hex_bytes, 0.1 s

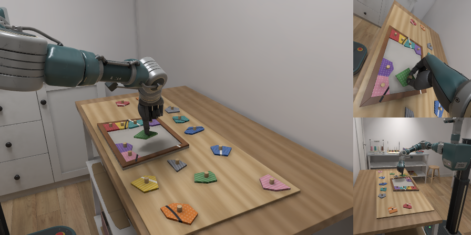R -97 371 819, 0 100 -1, -11 1 99, 1, tips 15 35 125, 16 58 126, 7 44 70, -10 40 62, -21 39 56. Base. Camera 460, 0 38 93, 100 1 0

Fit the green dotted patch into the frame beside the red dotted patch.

8919338027FD7E663FFFF800800800800800800800800800800800800800800800800800800
